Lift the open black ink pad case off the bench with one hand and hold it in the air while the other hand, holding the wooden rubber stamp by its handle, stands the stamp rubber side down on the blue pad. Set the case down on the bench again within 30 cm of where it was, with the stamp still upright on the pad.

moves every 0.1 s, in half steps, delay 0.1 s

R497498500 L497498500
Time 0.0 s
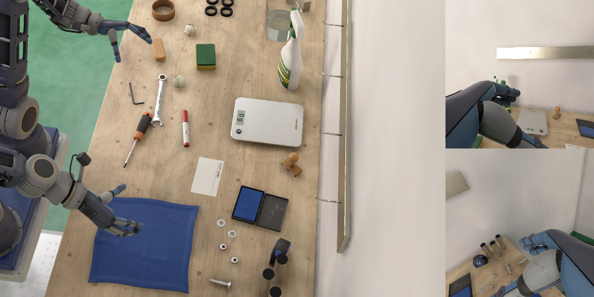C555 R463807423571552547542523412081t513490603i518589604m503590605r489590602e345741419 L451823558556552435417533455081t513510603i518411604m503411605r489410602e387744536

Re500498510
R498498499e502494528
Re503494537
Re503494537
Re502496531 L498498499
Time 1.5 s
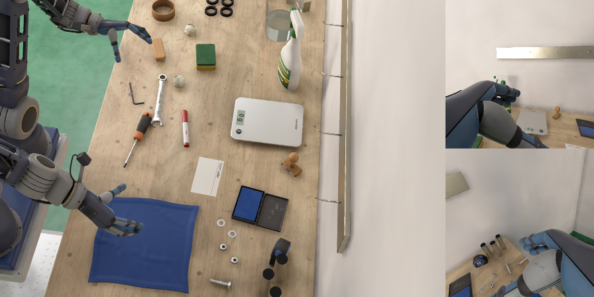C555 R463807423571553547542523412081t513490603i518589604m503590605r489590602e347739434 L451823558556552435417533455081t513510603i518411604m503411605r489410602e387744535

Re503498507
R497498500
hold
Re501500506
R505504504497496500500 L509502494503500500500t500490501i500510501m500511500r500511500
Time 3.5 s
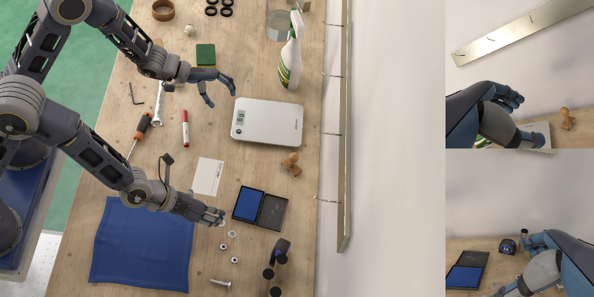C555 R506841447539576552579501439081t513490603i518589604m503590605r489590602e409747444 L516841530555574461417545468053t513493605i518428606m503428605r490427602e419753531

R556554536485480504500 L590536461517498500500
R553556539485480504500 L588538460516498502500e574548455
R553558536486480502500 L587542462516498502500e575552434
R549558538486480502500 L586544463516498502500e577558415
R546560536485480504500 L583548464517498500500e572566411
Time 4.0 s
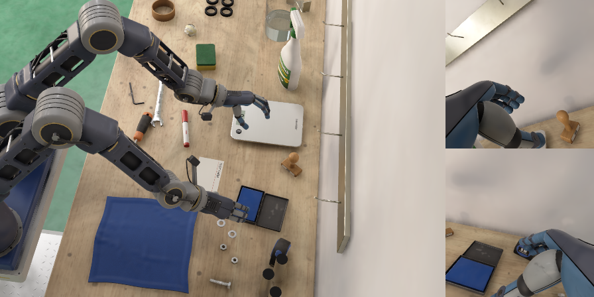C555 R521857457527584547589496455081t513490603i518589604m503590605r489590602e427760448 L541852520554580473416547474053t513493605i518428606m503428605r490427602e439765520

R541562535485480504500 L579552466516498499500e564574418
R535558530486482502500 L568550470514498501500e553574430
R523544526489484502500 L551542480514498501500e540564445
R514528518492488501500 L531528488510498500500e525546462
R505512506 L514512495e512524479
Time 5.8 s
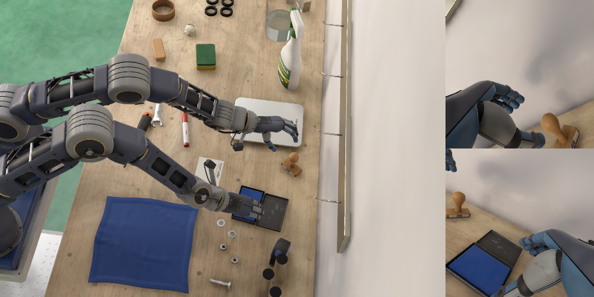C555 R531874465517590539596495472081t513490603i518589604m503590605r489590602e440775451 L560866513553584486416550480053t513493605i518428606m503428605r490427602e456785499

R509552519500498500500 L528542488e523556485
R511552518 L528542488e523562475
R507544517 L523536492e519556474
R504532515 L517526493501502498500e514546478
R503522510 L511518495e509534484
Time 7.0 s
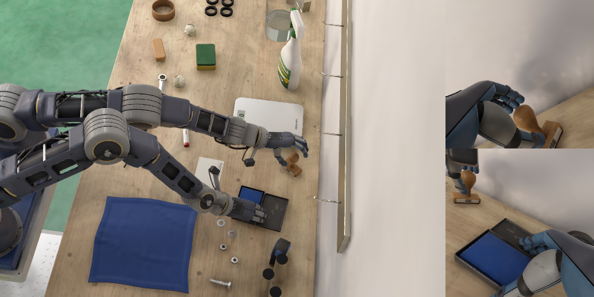C555 R534890471516590540596495473081t513490603i518589604m503590605r489590602e446789459 L569880510553583486416550481053t513493605i518428606m503428605r490427602e462803492

Rt500513501i500487501m500488500r500488500 Li500510500m500512500r500512500
Rt500504501i500499500m500501500r500498500 Lt500489500i500509500m500508500r500510500
Rt500516502i500496501m500499500r500497500 Lt500491500i500507500m500506500r500505500
Rt501528500i499490501m500496500r500496501 Lt500495500i500506500m500505500r500505500
Rt501531499i499486501m500493500 Lt501492497i500506498m500503498r500505500
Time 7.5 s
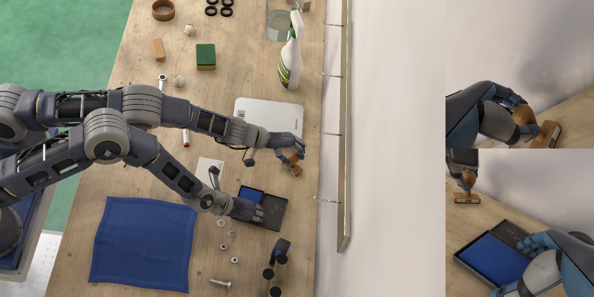C555 R534890471516590539596494473069t513498605i518579606m503581605r490582602e446789459 L569880510553583486416550481026t513481605i518441606m503442606r489443602e462804492

Rt501529498i499485501m500491500r500494501 Lt502481494i499512496m500505497
R497500498m501488499 L497492500500502500500t503473490i499515495m500507497
R496496499 L497480500500506500500t502476492i499514496
R497488500r500493501 L496466499500510500500t501481494i500512496r500502500
R497482500502498501500t500526498 L493456500500516500500
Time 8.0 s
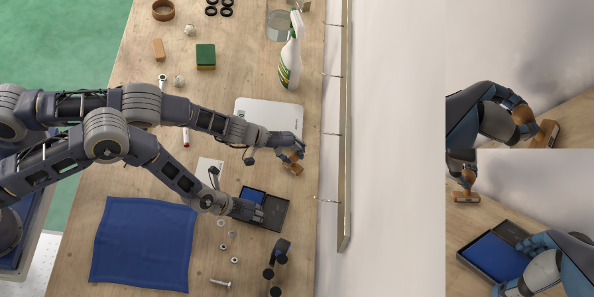C555 R534889471517590539596494473064t513503605i518576607m503582605r490582602e446789459 L569878510553583485415550482023t513479604i517443605m503443605r490448602e462802493

R498476499502496501500 L485442494500524500500i500513496
R498470499501494498500 L472428487500530500500t502479493
R498466499501492498500 L459424478500536500500
R498466499501492498500 L447432471500538500500t503477492i499514496m501507498
R500466500502492497500 L437444464499538502500t503474491i498516495m501508498
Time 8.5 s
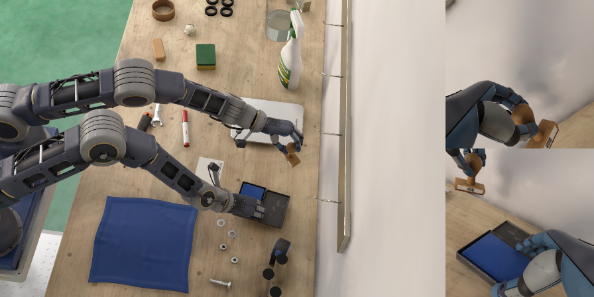C555 R534882471515590541597494478063t514503605i517575607m503582605r490582602e445783452 L562861506547584472414550505022t512478604i519443605m503444605r490450602e456785502

R500466500502490497500t498527498i500488500 L429456458499538502500t503474490i498517494m501508497
R500468497501490498500 L426468459500536500500
R501468498502490497500 L428476460500536500500
R500472500502490497500 L435482463500536500500
R500478500501492498500e500496473 L447488471499532502500
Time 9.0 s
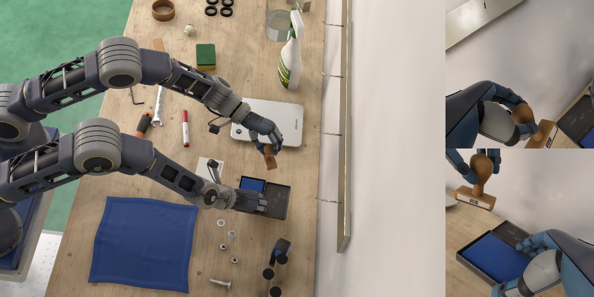C555 R534875471513589543599492485063t513502605i517575607m503582605r490582602e444780444 L545853496536584459419550531022t512478604i517443605m503444605r490450602e450776503

R500484500501494498500 L464494481499524502500
L483498490500512500500
L495498496
hold
hold
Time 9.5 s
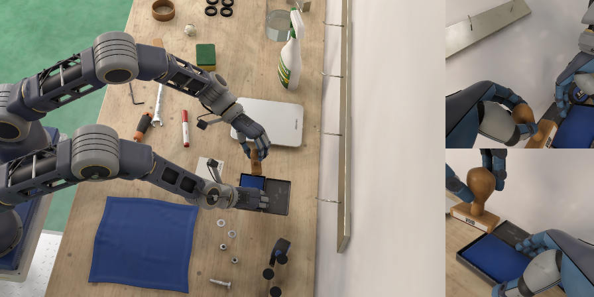C555 R535872471512589544599491490063t513502605i517575607m503582605r490582602e444779440 L537851491528584453425550544022t512478604i517443605m503444605r490450602e449774504

L495498479499506504500
L493500458499510509500
L493508445498510506500
R498498499 L493514448499506504500
L493520463499504504500
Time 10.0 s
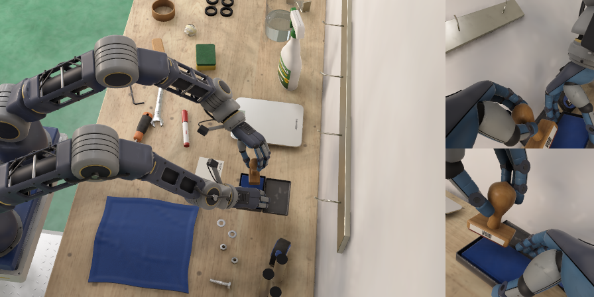C555 R535872471512589545599491490063t513502605i517575607m503582605r490582602e444779440 L536853483522584451426547548022t512478604i517443605m503444605r490450602e449774502

Rt498527498i500489500m501488500 L495524479500504503500
R497496500 L497524493499504502500
L497518498t503475491i500517495
L497512500
L498508499
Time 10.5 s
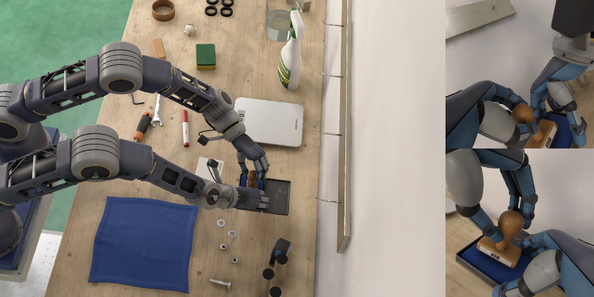C555 R535872471512589545599491490063t512502605i518575607m503582606r490582602e444779440 L536859478518585450426546550022t512478604i518443605m503444605r490450602e451778500

hold
Lt503477492i498516495
Lt503478492i498515495m500507497
Lt503479493
Rt500527497 L497498500t502484495i499511497m500505498
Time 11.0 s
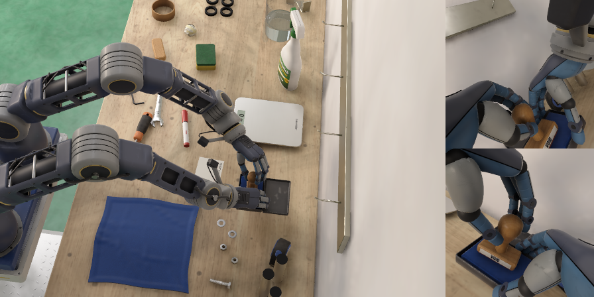C555 R535872471512589544599491490063t512502605i518575607m503582606r490582602e444779440 L536860478518585450426546550022t512478604i518443605m503444605r490450602e452779500

Lt501494499i500504499m501502500
L496496502t500501500i501499500m501499500r500499500
Lt500503500i500497500m500497500r500496500
L498494503t500504500i500495500m500495500r500494500
L495486506t500516500i499484500m500486500r500481500
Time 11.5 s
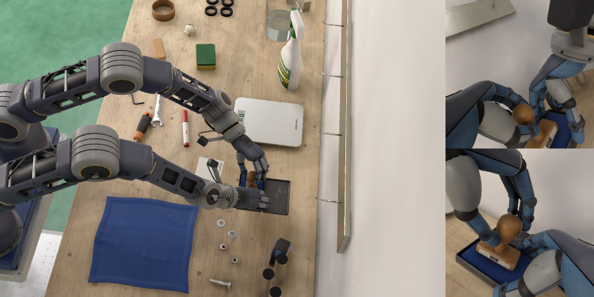C555 R535872471512589544599491490063t512502605i518575607m503581606r490582602e444779440 L536859479518585450426546550029t513481604i518440606m503441605r489447602e452778500

Rt501527498 L492476514t500520500i500480500m500481500r500475500
L489466522t500516500i500485500m500484500
L484458528r500488499
L477450538t500502500
R497500500 L472446546
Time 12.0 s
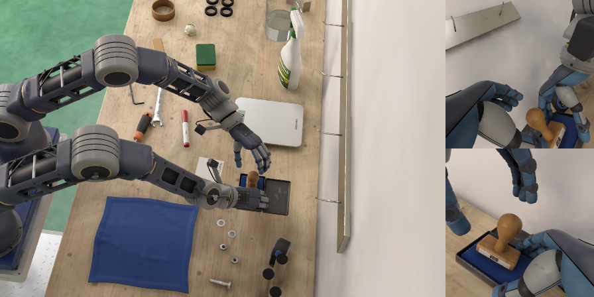C555 R535872471512589544599491490063t512502605i518575607m503581606r490582602e444779440 L533852484519585450426546550066t512500605i518421606m503422606r489422602e449774502

R494512501500504500500 L467446553
R493526500502510501500 L464452553
R492540501502514501500 L461456553
R493550500500514500500 L460460552
R494548501500514500500 L466468544
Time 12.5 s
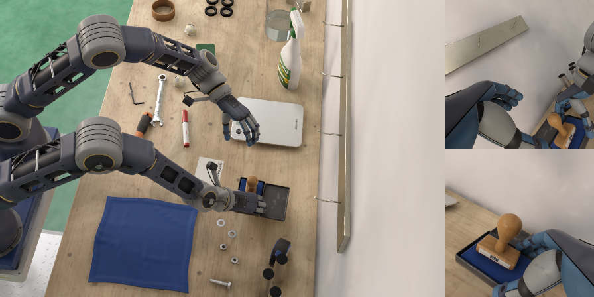C555 R534879471515588544598492483063t512502605i518575607m503581606r490582602e445781447 L524839498519584450426546550066t512500605i518421606m503422606r489421602e441764508

R496538499500512500500 L473478530
R496526499500508500500 L485490517
R496520499500504500500
R497514500500504500500
R498510499
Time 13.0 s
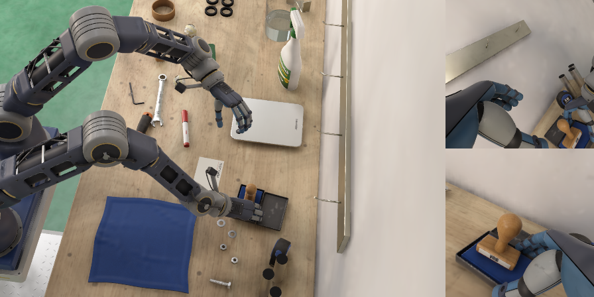C555 R533888471518589543596493474063t512502605i518575607m503581606r490582602e447788456 L520836504518585450426546550066t512500605i518421606m503422606r489421602e437761511

hold
hold
R497498500
Rt502527498i499490500
L497496500
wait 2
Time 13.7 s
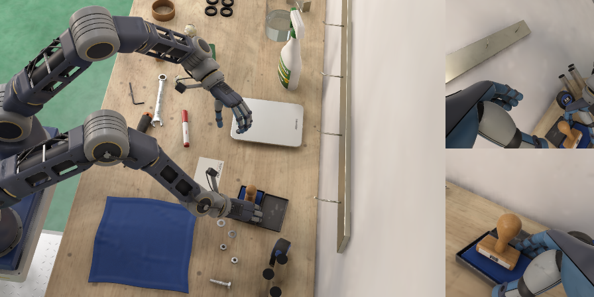C555 R533889471519589542596492474063t513502605i518575607m503581606r490582602e447789457 L520835504518585450426546550066t512500605i518421606m503422606r489421602e437761511

hold
L497496498
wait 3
Rt501514500i499495500m501494500r500497501 Lt500510499i499491499m500489500r500490500
Rt501500500i500501500m500499500r500500501
R497496498t500498500i500502500m500502500r500502500 Li500492498
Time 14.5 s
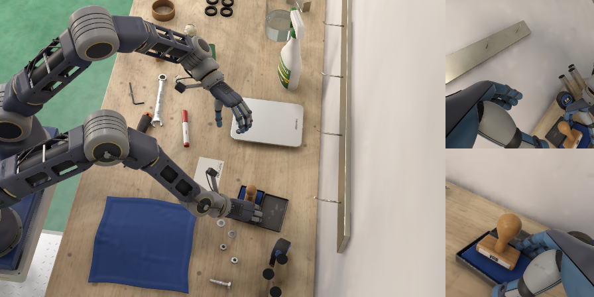C555 R533889471518589542596492474064t513502605i518575606m503582606r490582602e447789457 L520835504518585450426546550077t512505604i518416606m503416606r489416602e437761510

R497494498t500496500i500504500m500504500r500504500 Lt500503499r500497500
R495484494t500490499i500509499m500507500r500505500 L497498500
R491474489t500490498i500510498r500506500
R486462482i500508498
R481450479t500497499i500505498m500501499e480458483
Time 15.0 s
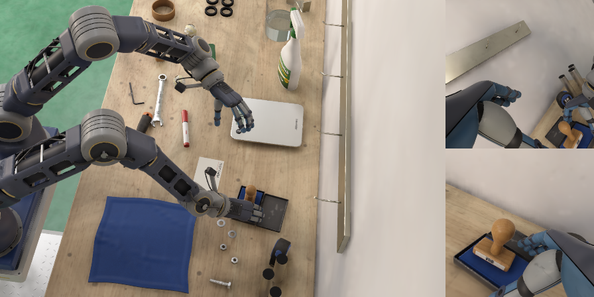C555 R532884469518589543596493474081t513491603i518586605m503589606r490590602e445784455 L520835504518585450426546550081t512510603i518414605m503411606r489410602e437761511

R467438474i500503499e469444482
R452428470
R437428471
R428438480
R432454488
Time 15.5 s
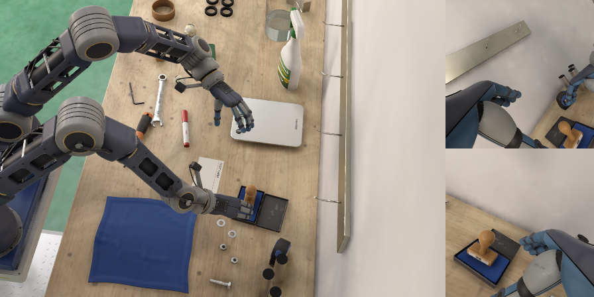C555 R521869463519589543596492474081t513490603i518589604m503589605r490590602e436770451 L520835504518585450426546550081t512510603i518414605m503411606r489410602e437761511

R446470493
R467486498
hold
hold
R498498499
hold
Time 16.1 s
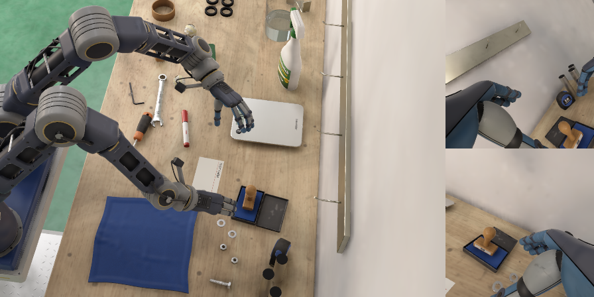C555 R511863461518589543596493474081t513490603i518589604m503589605r490590602e428761450 L520835504518585450426546550081t512510603i518414605m503411606r489410602e437761511

hold
hold
L498500499
hold
hold
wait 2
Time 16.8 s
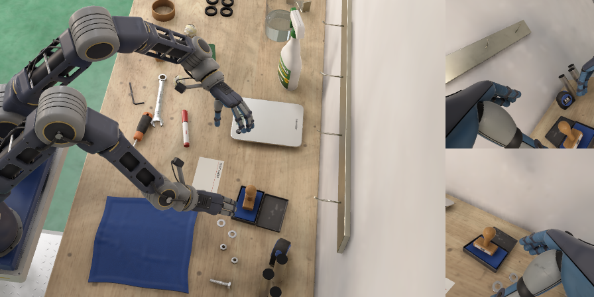C555 R511863461518589543596493474081t513490603i518589604m503589605r490590602e428761450 L520835504518585450426546550081t512510603i518414605m503411606r489410602e437761511

hold
hold
hold
hold
hold
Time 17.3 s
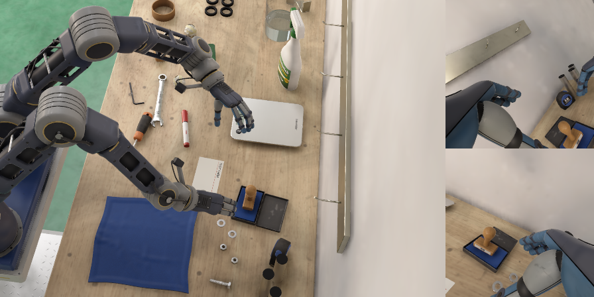C555 R511863461518589543596493474081t513490603i518589604m503589605r490590602e428761450 L520835504518585450426546550081t512510603i518414605m503411606r489410602e437761511

done
